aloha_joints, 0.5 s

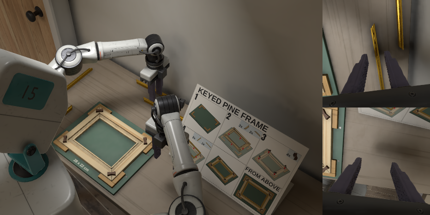R joints 108 24 -87 91 -73 99 -129, 450 -80 1019, 0 0 -100, 32 -95 0, 64. L joints 104 21 -116 44 -66 85 130, 627 256 922, 0 -1 -100, 93 36 -1, 36. Torso joints 310. Base. Camera 52 -653 2071, 36 55 -75, 83 -56 -1
[1.813, 0.375, -2.022, 0.772, -1.147, 1.490, 2.269, 0.28, 1.878, 0.418, -1.520, 1.595, -1.281, 1.736, -2.257, 0.50, 0.310, 0.000, 0.000, 0.000]

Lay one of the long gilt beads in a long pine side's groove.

[1.782, 0.380, -2.029, 0.794, -1.163, 1.446, 2.284, 0.28, 1.878, 0.418, -1.520, 1.594, -1.281, 1.736, -2.257, 0.50, 0.310, 0.000, 0.000, 0.000]
